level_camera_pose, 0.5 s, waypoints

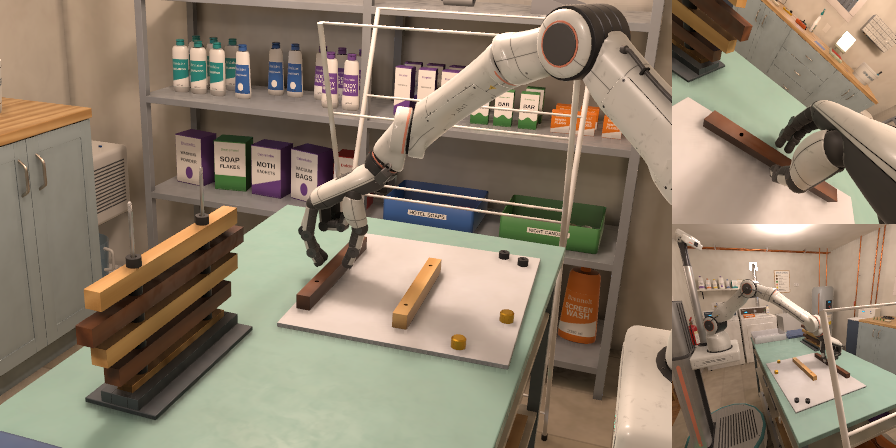R 11 611 1483, 0 100 0, -94 0 35, 34, tips 21 39 177, 34 94 178, 9 94 178, -14 57 94, -31 55 85. Base. Camera 664, 1 34 94, 100 -2 0
R503653621500600500406500535034t500500500i500500500m500500500r500500500l500500500 B500500500

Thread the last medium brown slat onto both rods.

R503657621499600500406499535034i500501501m500500501
